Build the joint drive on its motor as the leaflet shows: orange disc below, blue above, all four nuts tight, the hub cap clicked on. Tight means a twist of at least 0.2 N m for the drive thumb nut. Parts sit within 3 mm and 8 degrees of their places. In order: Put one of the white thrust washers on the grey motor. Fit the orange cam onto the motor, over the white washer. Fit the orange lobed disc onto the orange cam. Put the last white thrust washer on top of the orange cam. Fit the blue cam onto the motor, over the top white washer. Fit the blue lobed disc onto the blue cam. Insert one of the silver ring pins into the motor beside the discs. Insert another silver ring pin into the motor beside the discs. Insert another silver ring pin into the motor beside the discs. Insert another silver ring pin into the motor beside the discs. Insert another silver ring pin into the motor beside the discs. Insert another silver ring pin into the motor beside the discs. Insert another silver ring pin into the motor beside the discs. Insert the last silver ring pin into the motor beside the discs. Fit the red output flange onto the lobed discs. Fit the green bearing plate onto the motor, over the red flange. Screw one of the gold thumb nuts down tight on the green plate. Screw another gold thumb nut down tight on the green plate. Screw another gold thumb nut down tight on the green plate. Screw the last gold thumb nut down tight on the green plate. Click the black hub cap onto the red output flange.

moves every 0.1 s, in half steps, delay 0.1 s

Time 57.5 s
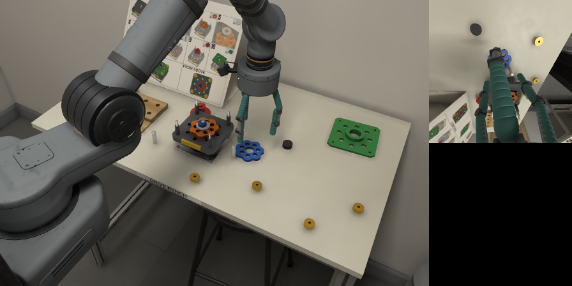C543 R527680448499600499532499405091e498562422

R497534501
R500514500
R498504499
hold
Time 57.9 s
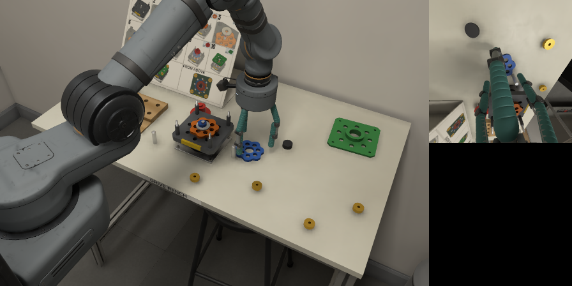C543 R526685448500600499532499405091e499565423

hold
R499516502
R497532501
R497534501
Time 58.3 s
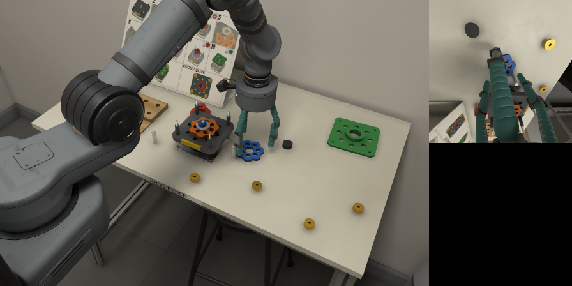C543 R526688448500600499533499405091e500567424

R500526500
R500514500
hold
R500500500
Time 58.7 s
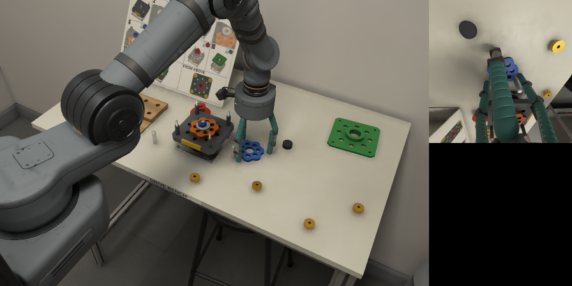C543 R526692448500600499532500405091e501570425

hold
R500500500500500500478
hold
hold
hold
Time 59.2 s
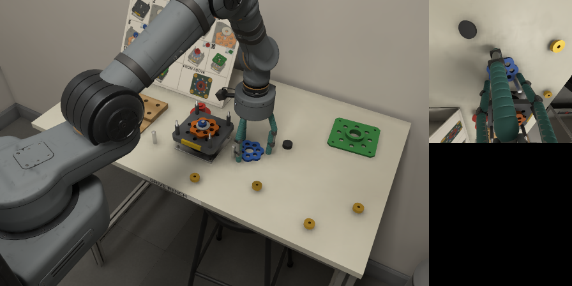C543 R526692448500600500533500405076e501570425

R501502498500500500500
hold
R501498498
R500480500
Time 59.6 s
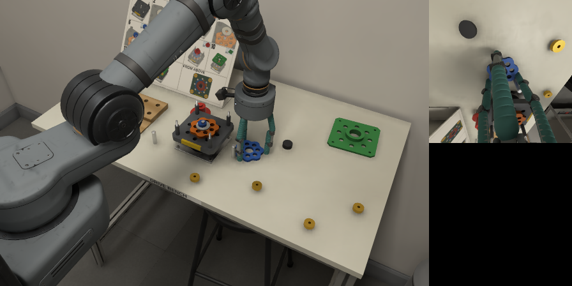C543 R526692448500600500533500405075e501570425

R500458500
R496430500
R492410502500502500500
R483396504499508502500
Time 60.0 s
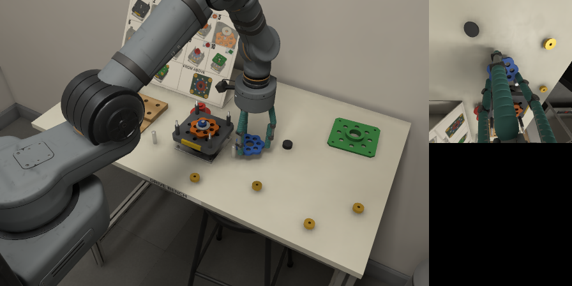C543 R525678448501600501532500405075e497559421

R472394506499512502500
R449408513499522502500
R425434519499532502500
R407478524497538501500
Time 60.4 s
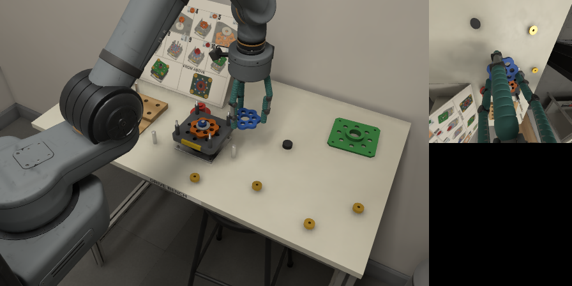C543 R515658451500600501516501401075e484547417

R400516525496542502500
R411542522499538502500
R430548518500530500500
R456544510500518500500
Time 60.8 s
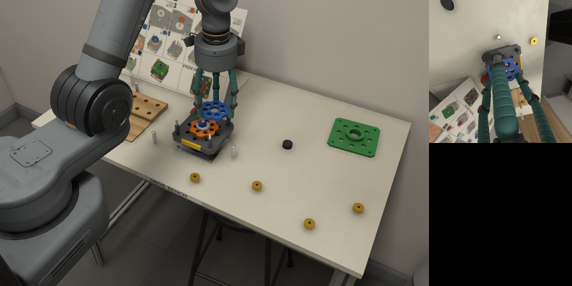C543 R498664456500600499491499400075e474547424

R478536505502508501500
R494520501502504501500
R500506500
hold
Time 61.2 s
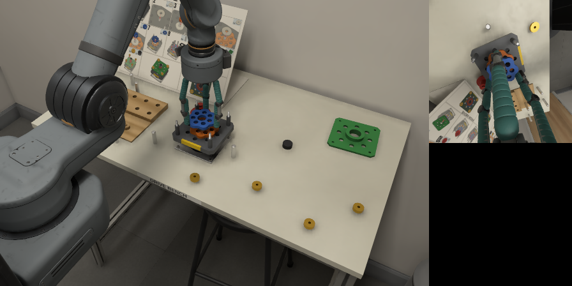C543 R494670457500600500484500401075e474549427

hold
R503500499503500507500
R504502498508502514500
R506506499510502518500
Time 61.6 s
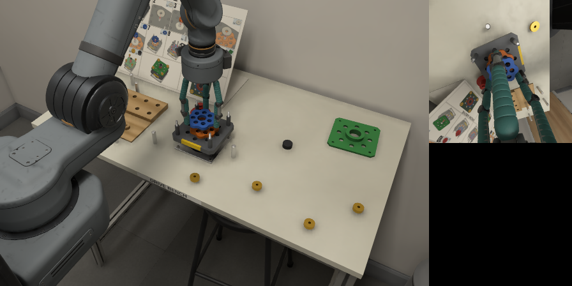C543 R494670457497600501484501401075e477549426

R506510499509500515500
R502510501505500510500
R499506502502500504500
R497504501
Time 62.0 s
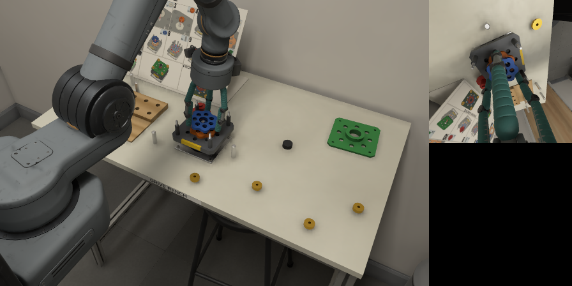C543 R495672457487599506483504401075e482551425

hold
R497500501
R496500502
hold
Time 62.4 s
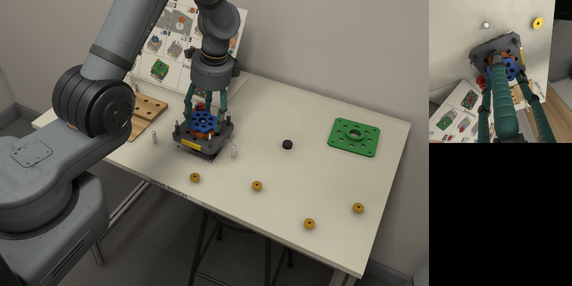C543 R494672457488599507483504402075e482551425

R496502502
R496502502498500496500
R496502502495500490500
R496500502492500486500
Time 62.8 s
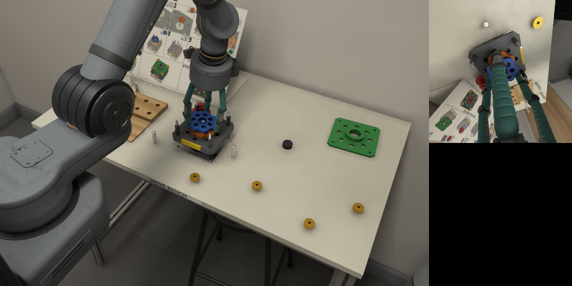C543 R494673457491600504483503401075e480551426

R496500502492500486500
R497502501495500490500
R499502502497500493500
R499506502
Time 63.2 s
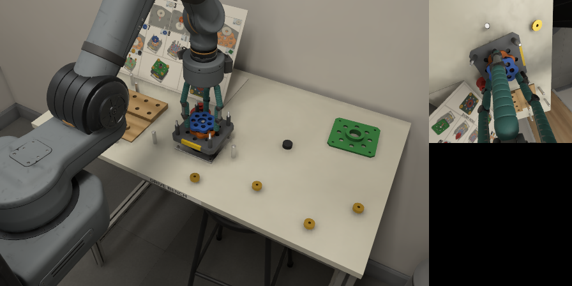C543 R494673457499600500484500401075e475550429

R500508500
R500506500
hold
hold
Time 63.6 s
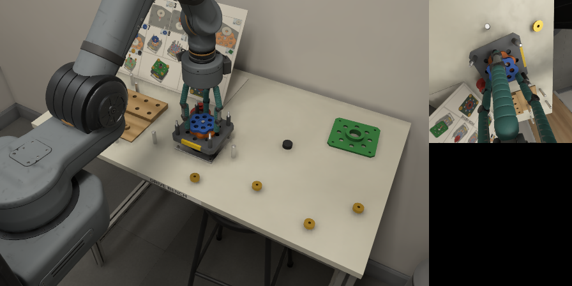C543 R494674457500600500484500401075e475551430

R500500500500500500510
hold
hold
hold
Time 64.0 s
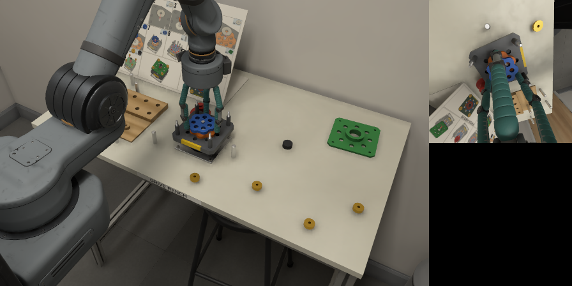C543 R494674457500600500484500401085e475551430

R500496500
R507478497
R514460492500498500460
R538444481500494500460
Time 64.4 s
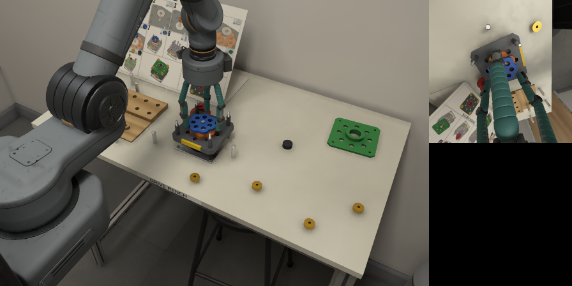C543 R495670456500600500484500401085e475549427

R561440467500492500460
R581458456500490500460
R585490454500488500460
R562536468499492502460
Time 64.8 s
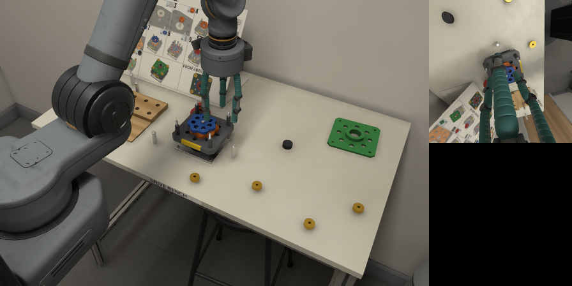C543 R510661448500600501492501400056e482545417

R534570483498496499500
R513570494
R503548499
R498522499
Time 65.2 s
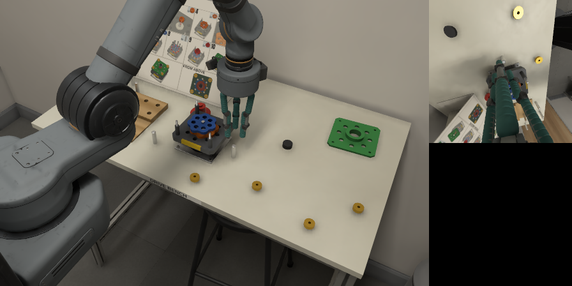C543 R515674446500600500494500400025e489553421

R498506499
hold
hold
hold
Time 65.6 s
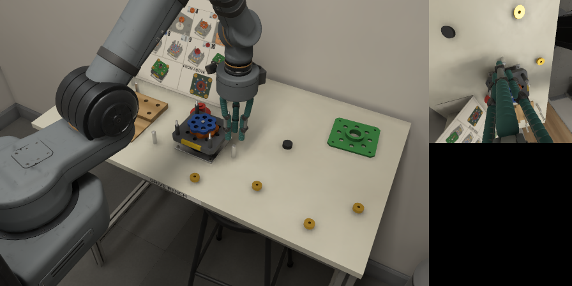C543 R514675446500600500494500400025e490553421

R502492489
R503486480
R503496476
R502512478
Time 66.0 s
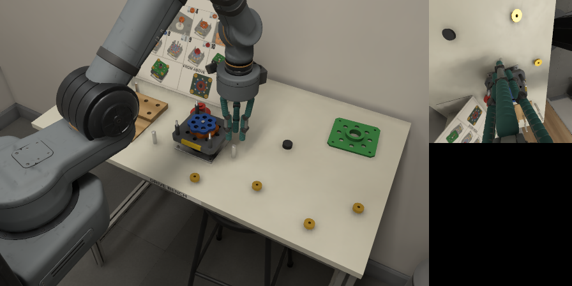C543 R515674442500600500494500400025e490551418

R501512487
hold
R500500500
hold
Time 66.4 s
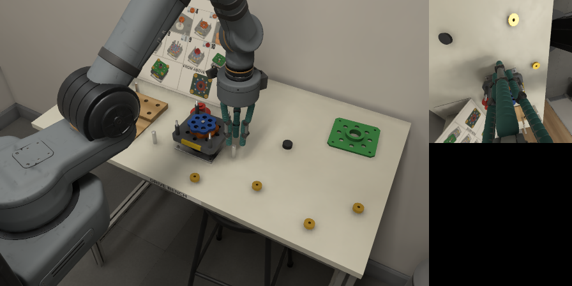C543 R515675440500600500494500400025e491552418

R499504502
R497518508
R495532511
R495536508
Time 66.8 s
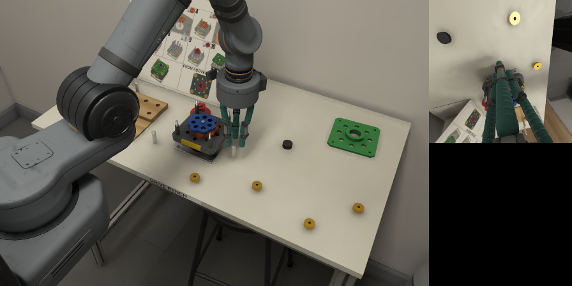C543 R514679442500600500494500400025e492555420

R498532503
R500518500
hold
hold
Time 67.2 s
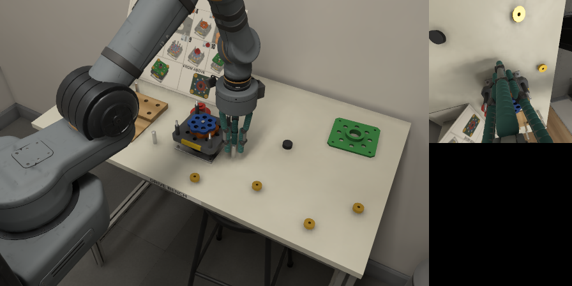C543 R514683442500600500493500400025e493558422

R500500500500500500482
hold
hold
hold
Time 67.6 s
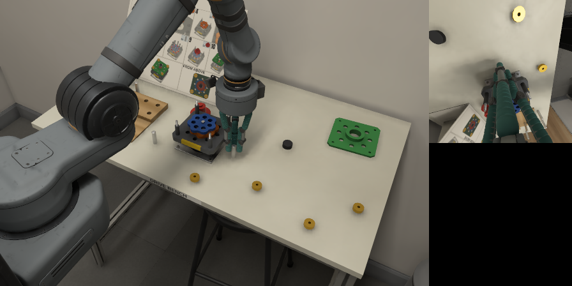C543 R514683442500600500493500400012e493558422

hold
hold
R500496500
R497476501500500500504
